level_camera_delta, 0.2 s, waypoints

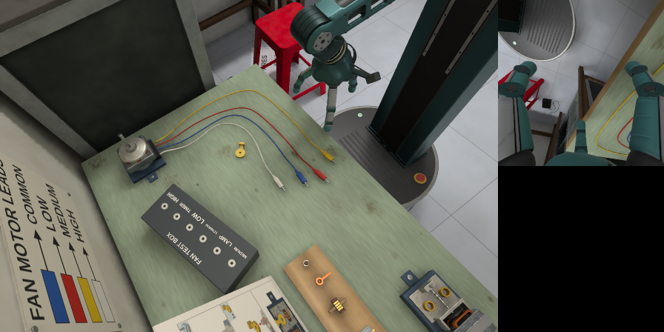R 138 602 498, -3 100 -2, -89 -3 -46, 148, tips 0 -83 153, 72 41 153, -72 41 153. Base. Camera 623, -9 88 46, 100 10 0

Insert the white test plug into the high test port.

R502484494490515512479t500511500i490494500m510494500
